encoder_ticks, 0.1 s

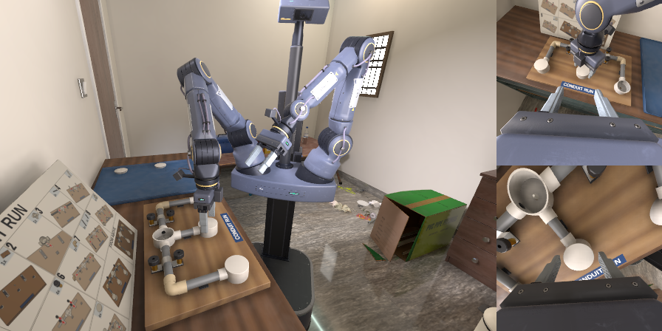R joints 8 40 15 98 -39 52 -66, 486 -196 61, 0 0 -100, -99 -12 0, 73. L joints -68 20 -26 125 -34 8 30, 383 -75 222, 51 -47 -72, -67 -74 1, 60. Torso joints 532. Base. Camera 1032 40 478, -91 -19 -36, -22 97 4
2143,2498,2222,3164,1606,2640,1294,73,1276,2273,1749,3468,1664,2136,2385,60,532,0,0,2048

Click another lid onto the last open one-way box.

2146,2456,2231,3175,1621,2665,1286,73,1275,2274,1748,3469,1663,2135,2386,60,533,0,0,2048
